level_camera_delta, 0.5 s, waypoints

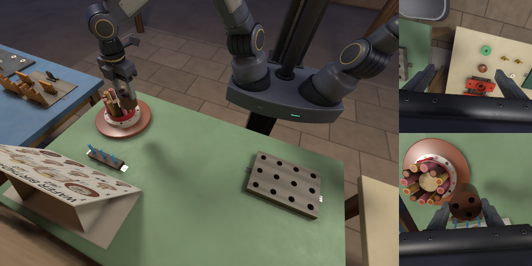R -241 444 530, 0 100 0, 87 -1 -50, 56. L 718 394 290, 0 100 0, 96 0 -28, 110. Base. Camera 659, 2 78 62, 100 -3 0

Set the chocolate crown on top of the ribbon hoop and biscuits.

R430485565500512500499 L500500500500500500500 B500500500
